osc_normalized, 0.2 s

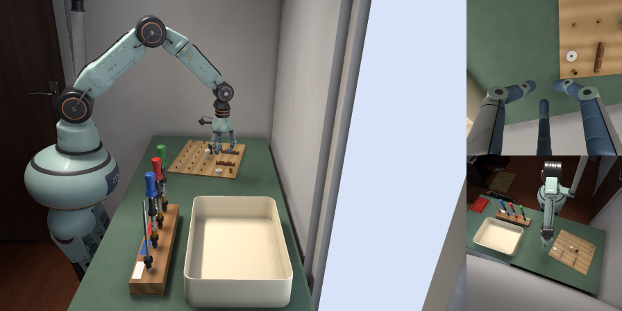R 522 126 164, 0 -1 -100, 72 70 -1, 33, tips 0 -25 147, 22 12 147, -21 12 147. Base. Camera 525 -1290 776, 3 91 -41, 100 -2 3

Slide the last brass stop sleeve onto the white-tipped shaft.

[0.093, 0.210, -0.186, 0.003, 0.006, 0.012, 0.52, 0.000, 0.000, 0.000, 0.000, 0.000, 0.000, 0.000, 0.000, 0.000, 0.000, 0.000, 0.000]
